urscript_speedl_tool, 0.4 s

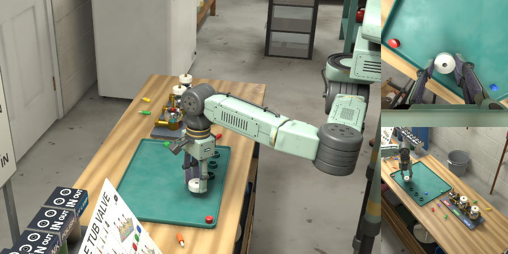R 27 821 1219, 0 100 0, -54 0 84, 43. Camera 869, 1 47 88, 100 -1 0

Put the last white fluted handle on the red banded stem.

speedl(in_tool([-0.042, 0.111, -0.136, 0.00, 0.00, 0.00]), a=5)
rq_move(183)
